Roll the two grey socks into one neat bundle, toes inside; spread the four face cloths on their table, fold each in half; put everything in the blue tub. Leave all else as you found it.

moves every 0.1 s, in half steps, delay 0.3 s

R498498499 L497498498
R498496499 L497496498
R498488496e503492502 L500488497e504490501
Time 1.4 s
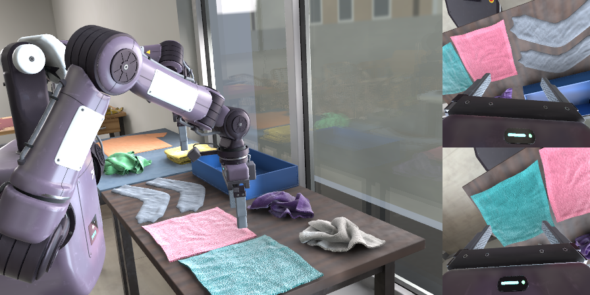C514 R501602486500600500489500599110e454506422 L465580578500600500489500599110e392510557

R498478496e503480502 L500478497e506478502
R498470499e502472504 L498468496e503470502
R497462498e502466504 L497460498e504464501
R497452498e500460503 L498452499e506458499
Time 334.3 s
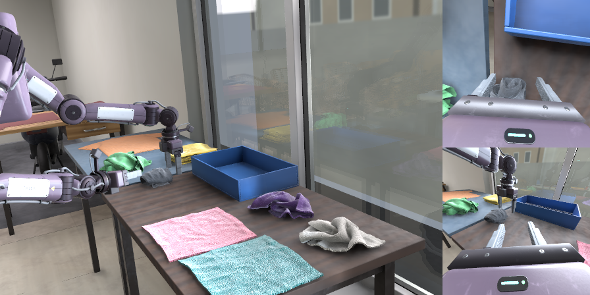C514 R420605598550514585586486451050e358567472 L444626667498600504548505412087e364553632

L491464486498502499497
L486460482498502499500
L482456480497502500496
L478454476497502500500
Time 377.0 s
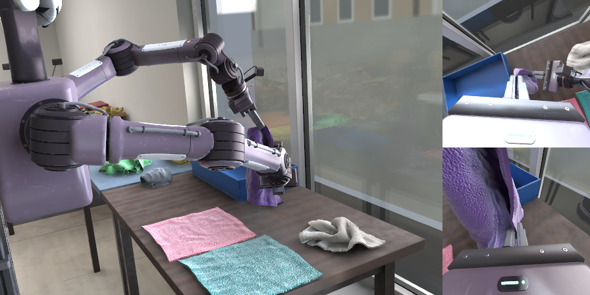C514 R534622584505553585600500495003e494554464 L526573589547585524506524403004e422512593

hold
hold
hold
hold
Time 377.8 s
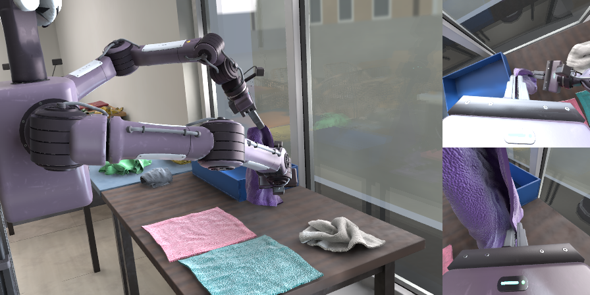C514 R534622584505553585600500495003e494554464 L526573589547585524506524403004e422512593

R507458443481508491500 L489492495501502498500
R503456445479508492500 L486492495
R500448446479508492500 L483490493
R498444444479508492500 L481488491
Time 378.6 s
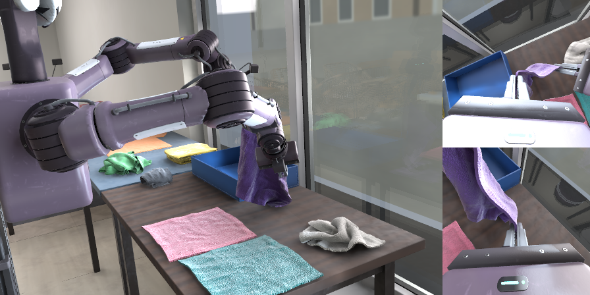C514 R537603559521573565598485485003e498528446 L522570587548584524505525403004e419510595

R477444464480508493500 L469490485500502503500e488484499
R474448468483506493500 L467492484e486474495
R471450469485506494500 L466492483500502503500e484472495
R469450468486506495500 L465492480e484472495
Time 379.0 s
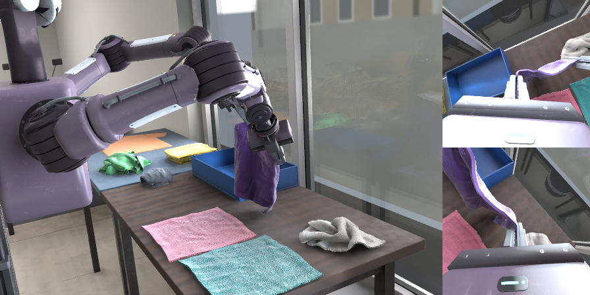C514 R534588547531581550595475482003e495516441 L516567583548585524505525403004e416509597

R466454468485506494500 L462492480500502503500e482472494
R464456469485506494500 L461494479e479474495
R461458472485506494500 L459496478500502503500e480482498
R460458473485506494500 L456496478e480482498
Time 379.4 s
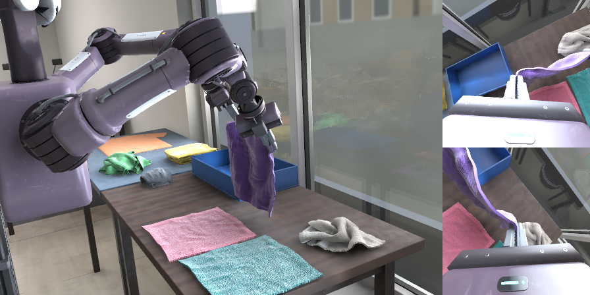C514 R529579541536584541593469481003e491507440 L509566580547585524503525403004e411502596

R457462474485506494500 L455496477500502503500e478478496
R459466475487506493500e473460517 L456496475e481482499
R473480483491504496500e479470512 L472498484
Re491490509
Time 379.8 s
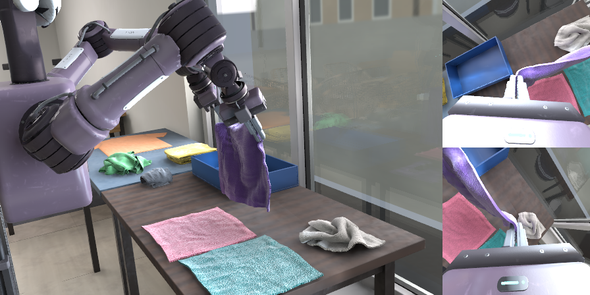C514 R520568534542586528590462480003e486499441 L499565575545586523501525403004e405497596

R500500500500500500500
hold
hold
R497498498
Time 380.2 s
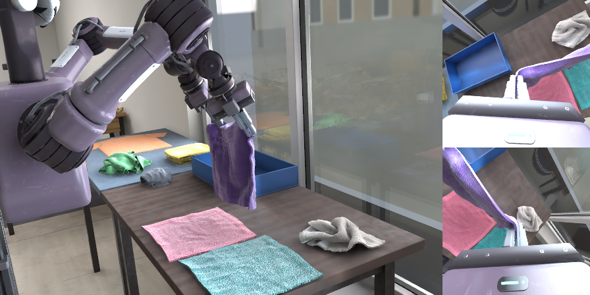C514 R515565531545587522589459481003e482493443 L495565572545586523501525403004e402494596

hold
hold
hold
hold
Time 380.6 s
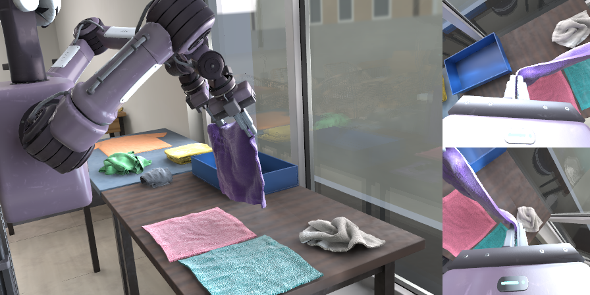C514 R515565531545587523589459481003e482493443 L495565572545586523501525403004e402494596

hold
hold
hold
hold
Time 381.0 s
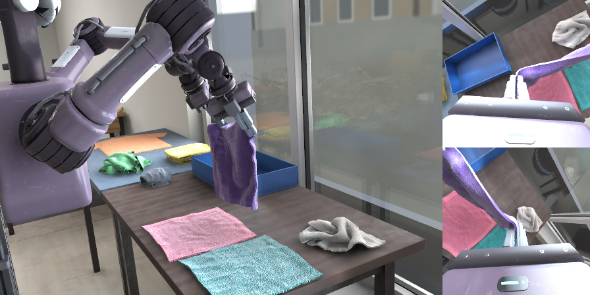C514 R516565532545587523589459481003e482493443 L495565572545586523501525403004e402494596

hold
hold
hold
hold
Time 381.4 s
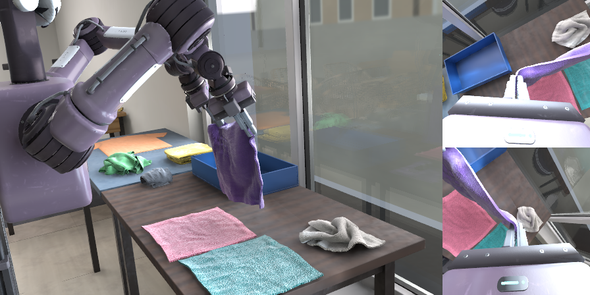C514 R515565532545587523589459481003e482493443 L495565572545586523501525403004e402494596

hold
hold
hold
hold
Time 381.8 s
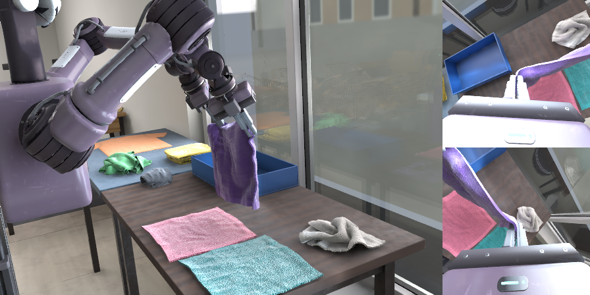C514 R516565532545587523589459481003e482493443 L495565572545586523501525403004e402494596

hold
hold
hold
hold
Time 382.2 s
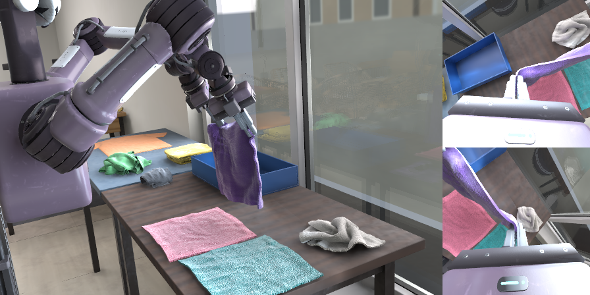C514 R516565532545587523589459481003e482493443 L495565572545586523501525403004e402494596

hold
B499502500
B495509500
B490519500
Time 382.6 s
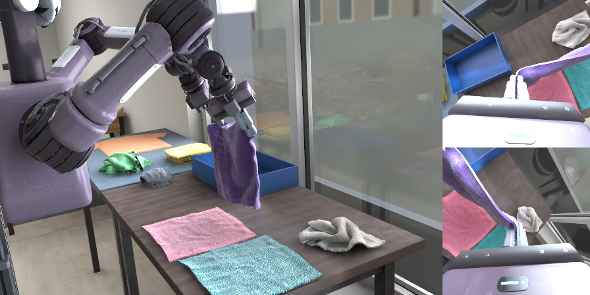C514 R516565532545587523589459481003e482493443 L495565572545586523501525403004e402494596

B486529500
B481537501
B477545501
B474550501
